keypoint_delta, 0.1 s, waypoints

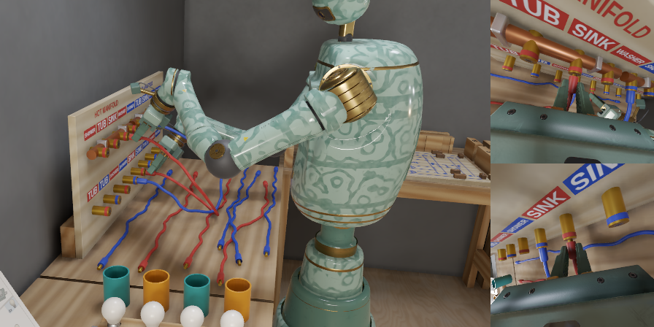R -275 547 1501, -55 77 -31, 9 43 90, 15. L -286 382 1336, -57 78 25, 9 -25 96, 15. Base. Camera 1460, 2 32 95, 100 -6 0

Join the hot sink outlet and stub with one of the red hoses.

R483500504501507513498494486 L485501500497502485500495514 B500500500
